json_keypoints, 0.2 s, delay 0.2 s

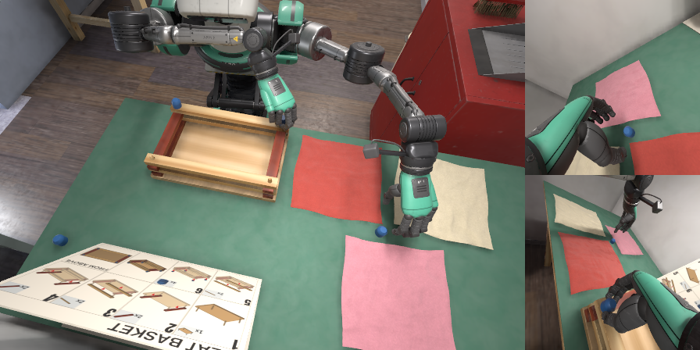R 502 208 906, 0 4 -100, 79 61 3, 20, tips 16 28 125, 24 63 126, 6 62 125, -10 41 61, -22 40 56. L 753 487 896, 0 0 -100, -97 -26 0, 60, tips 15 -9 124, 21 -84 126, 4 -84 125, -13 -85 122, -28 -87 109. Base. Camera 1012 198 1511, -48 -4 -88, -10 99 1
{"right": {"points": [501.6, 202.8, 1026.2, 486.2, 195.6, 905.8, 517.7, 219.7, 906.9], "thumb": [15.6, 28.0, 124.9], "index": [23.9, 63.5, 125.6], "middle": [6.4, 61.8, 125.1], "ring": [-9.7, 41.0, 61.5], "little": [-21.7, 40.4, 55.7]}, "left": {"points": [753.5, 486.9, 1015.6, 714.8, 476.9, 895.6, 791.8, 497.6, 895.5], "thumb": [14.5, -9.3, 124.2], "index": [21.1, -83.9, 125.5], "middle": [4.0, -84.1, 125.3], "ring": [-12.7, -84.8, 121.6], "little": [-27.7, -87.1, 109.4]}, "base": [0.0, 0.0, 0.000]}

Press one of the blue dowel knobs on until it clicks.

{"right": {"points": [501.8, 202.9, 1026.0, 487.5, 196.5, 905.6, 517.1, 219.1, 906.7], "thumb": [15.4, 29.9, 123.6], "index": [23.6, 61.6, 125.2], "middle": [6.4, 62.8, 125.1], "ring": [-9.6, 40.9, 64.0], "little": [-20.7, 39.3, 56.7]}, "left": {"points": [753.5, 486.9, 1015.6, 714.8, 477.0, 895.7, 791.8, 497.6, 895.6], "thumb": [14.6, -9.2, 124.2], "index": [21.1, -83.3, 125.5], "middle": [4.0, -84.3, 125.3], "ring": [-12.6, -84.5, 121.6], "little": [-27.6, -87.1, 109.4]}, "base": [0.0, -0.1, 0.000]}
